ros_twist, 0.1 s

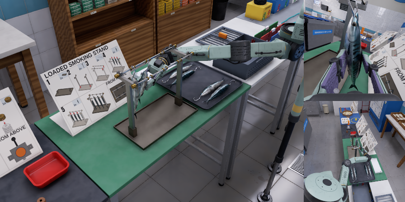R 756 561 146, 2 100 -9, 96 1 29, 39. Base. Camera 126 1550 947, 41 -68 -61, -87 -50 -2

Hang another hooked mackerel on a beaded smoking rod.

twist: {linear: {x: -0.088, y: 0.025, z: 0.073}, angular: {x: 0.00, y: 0.00, z: 0.00}}
gripper: {position: 0.034}
cmd_vel: {linear: {x: 0.000, y: 0.000}, angular: {z: 0.00}}
